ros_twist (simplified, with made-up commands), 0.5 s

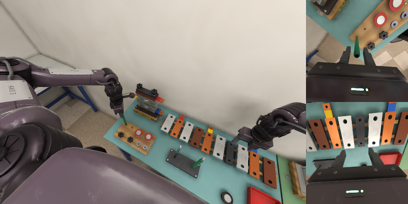R 517 -259 184, 0 0 -100, 0 -100 0, 65. L 391 411 161, 0 0 -100, -77 -64 0, 36. Base. Camera 124 38 778, 56 31 -77, 48 -88 0

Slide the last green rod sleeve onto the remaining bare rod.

right_twist: {linear: {x: 0.000, y: 0.000, z: 0.000}, angular: {x: 0.00, y: 0.00, z: 0.00}}
right_gripper: {position: 0.065}
left_twist: {linear: {x: 0.000, y: 0.000, z: -0.003}, angular: {x: 0.00, y: 0.00, z: 0.00}}
left_gripper: {position: 0.000}
cmd_vel: {linear: {x: 0.000, y: 0.000}, angular: {z: 0.000}}
